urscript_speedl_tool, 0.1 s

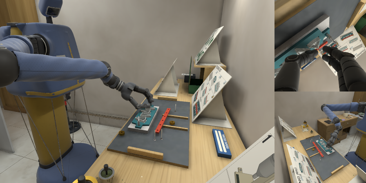R 61 345 843, 84 54 -2, 42 -63 65, 12, tips 0 -18 176, 15 16 178, -15 17 178. Base. Camera 428, 0 31 95, 100 2 0

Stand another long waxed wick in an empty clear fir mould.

speedl(in_tool([-0.071, 0.089, 0.063, -0.20, 0.40, -0.30]), a=5)
rq_move(234)
set_thumb([0.000, 0.000, 0.000])
set_index([0.000, 0.000, 0.000])
set_middle([0.000, 0.000, 0.000])
set_base([0.000, 0.000, 0.00])
